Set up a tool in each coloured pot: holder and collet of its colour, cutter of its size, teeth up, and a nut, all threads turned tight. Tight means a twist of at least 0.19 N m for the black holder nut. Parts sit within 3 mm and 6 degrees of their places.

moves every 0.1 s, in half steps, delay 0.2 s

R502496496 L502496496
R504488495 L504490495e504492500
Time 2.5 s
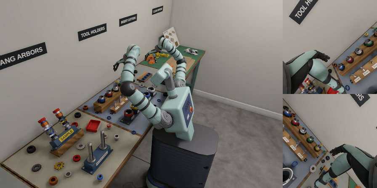C533 R529671649500600500408500539081t513490603i518589604m503590605e602676663 L472659567500600500592500461081t513510603i518411604m503410605e490650491

R507474496501500502500e502480499 L507474496501500502500e516470492
R509458495e507462496 L510458494e524450490
R509448492501500502500e509448495 L510446494501500502500e525442491
R506440494e503442493 L506442494e526440496
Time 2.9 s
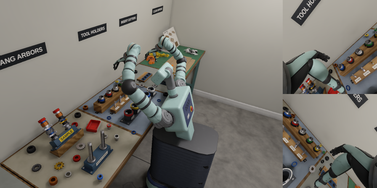C533 R529668649500600500408500539081t513490603i518589604m503590605e602674663 L473656567499600500592501461081t513510603i518411604m503410605e492647490

R501446497e503444493 L500450496e521446499
R496454498e506450494 L497456499e514454501
R496458498e506452494 L497458499e513456502
R499460498e507454496 L498462497e510458501
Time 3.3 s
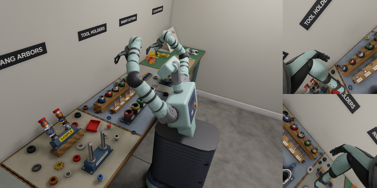C533 R530655648499600500408499539081t513490603i518589604m503590605e604659661 L474643566499600500592501461081t513510603i518411604m503410605e499630489

R501462497e507456496 L499462498e508460502
R499462498e504454495 L499462498e509460504
R497466499500500500500e502458496 L496468498e507464503
R494478499499500498500e503464498 L494482499499500498500e501470502
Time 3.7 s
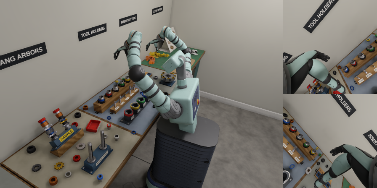C533 R530646649499600500408499539081t513490603i518589604m503590605e606649660 L474634567499600500592501461081t513510603i518411604m503410605e502620488

R494492499 L494494499
L496500498
L499500498
hold
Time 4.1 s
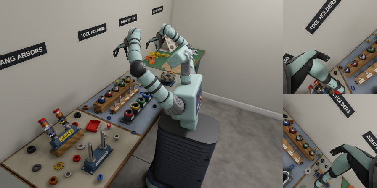C533 R529644649500600500408500539081t513490603i518589604m503590605e607643659 L473633567500600499592500461081t513510603i518411604m503410605e503616488

hold
hold
hold
Li501500500m501500500
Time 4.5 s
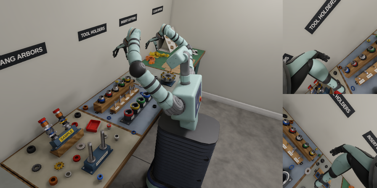C533 R529644649500600500408500539081t513490603i518589604m503590605e607644660 L472633567500600500592500461081t513510603i518411604m503410605e502617488

Li502500500
Lm502500500
hold
hold
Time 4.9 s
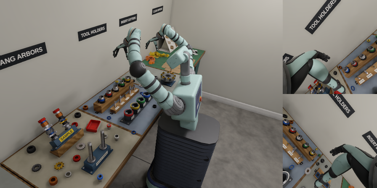C533 R529644649500600500408500539081t513490603i518589604m503590605e607644660 L472633567500600500592500461081t513510603i520411604m505410605e502617488

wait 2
R484516493500492500500t500502501i500498501m500497500 L491496475t500498501i500505501m500503500
R463538490500484500500t500508501i500492501m500492500 L481496450t500492501i500511501m500508500
R447554486500476500500t500511501i500489501m500488500 L472498428t500488501i500514501m500512500
R437566482500472500500t500512500i500488500m500488500 L466498415t500488501i500512500m500512500
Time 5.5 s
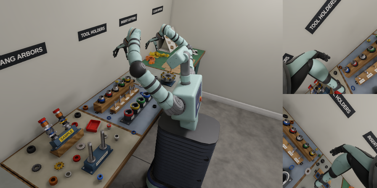C533 R528646649500600500407500537081t513490603i518589604m503589605e607645660 L472632565500600500592500461081t513510603i520412605m506411605e502617487

R436572483501470502500t500504501i500499500m500499500 L463496410i500511500m500512500
R435572486501470502500t501519500i500489501m500494500 L466496411t500494499i500504500m500511500
R435570486501470502500t500503500i500497500m500496500 L467496412t500497498i500504500m500505500
R435570486501470502500t500514499i500491500m500494500 L464496412t500494499m500504500
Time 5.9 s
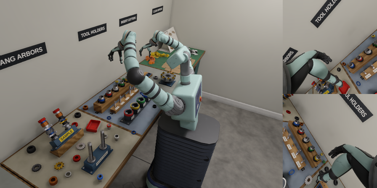C533 R512663646501600500401500515064t513502605i518578606m503578605e598651662 L463632546500600500592500461056t513496606i520429605m505427605e500621468

R435572486500470500500t499495499i500504499m500499500 L464498412500500500500t500497500i500504500m500503500
R435572486498470501500i500502500m500499500 L466498411t501483499i500511499m500511498
R434572484499470503500t500493500 L468496414t500497500i500501500m500501500
R437570485501470502500 L471496422i500498500
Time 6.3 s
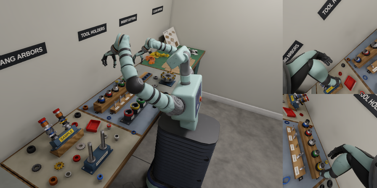C533 R499677644501600500400501494047t513512605i518571606m503573605e589658663 L456633529500600500592500460047t513492605i520432605m505432605e500626458

R437570485501470502500 L477496439m500495501
R436572488501470502500 L485496457
R436572488501470502500 L494496478
R438570487501472502500 L501498494500500500500
